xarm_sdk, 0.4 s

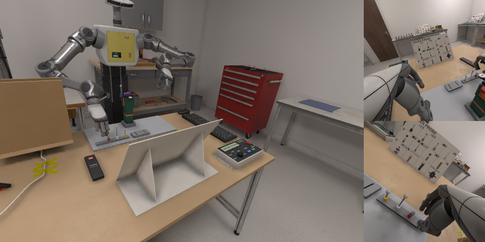R 709 -327 79, -1 0 -100, 100 1 -1, 21, tips 16 32 134, 26 70 135, 7 69 136, -11 43 71. L 596 79 245, 0 -40 -91, -100 0 0, 20, tips 15 -25 122, 17 -76 124, 7 -47 80, -11 -43 71. Base. Camera 1585 -525 557, -70 58 -42, 60 80 10
right.set_servo_cartesian([708.5, -326.6, 78.6, -179.5, 0.0, 90.8])
right.set_gripper_position(174)
right.move_thumb(15.5, 31.9, 133.7)
right.move_index(25.6, 69.5, 134.9)
right.move_middle(6.7, 69.1, 135.6)
right.move_ring(-10.6, 43.4, 71.3)
left.set_servo_cartesian([596.3, 79.1, 244.9, -179.9, -23.9, -89.9])
left.set_gripper_position(166)
left.move_thumb(15.5, -24.9, 122.1)
left.move_index(17.1, -76.0, 123.7)
left.move_middle(6.6, -46.8, 80.2)
left.move_ring(-10.5, -43.5, 71.1)
base.move(0.0, 0.0, 0.0)

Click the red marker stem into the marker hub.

right.set_servo_cartesian([710.8, -327.6, 76.4, -180.0, -0.1, 90.3])
right.set_gripper_position(173)
right.move_thumb(15.4, 32.0, 133.7)
right.move_ring(-10.7, 43.9, 71.2)
left.set_servo_cartesian([596.2, 79.4, 244.9, -179.9, -23.9, -89.9])
left.set_gripper_position(168)
left.move_thumb(15.7, -24.3, 121.9)
left.move_index(17.3, -76.6, 122.8)
left.move_middle(6.6, -46.9, 79.5)
left.move_ring(-10.5, -43.6, 70.7)
base.move(0.0, 0.1, 0.0)
